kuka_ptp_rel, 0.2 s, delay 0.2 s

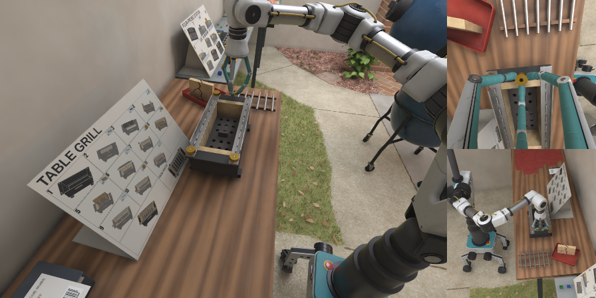R joints 111 47 -96 86 100 -97 -113, 661 -317 1006, -1 0 -100, -88 47 1, 20, tips 0 -17 198, 14 9 199, -14 9 199. Torso joints 291. Base. Camera 447 443 1462, 22 -68 -70, -94 -34 3

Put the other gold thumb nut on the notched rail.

PTP_REL {A1 0.00, A2 3.32, A3 0.65, A4 5.41, A5 -0.01, A6 -0.27, A7 -15.16}
GRIP(5.7)
SET_thumb({thumb_x 0.0, thumb_y 2.3, thumb_z -0.1})
SET_index({index_x -2.8, index_y -3.9, index_z -2.6})
SET_middle({middle_x 3.3, middle_y -2.3, middle_z -2.0})
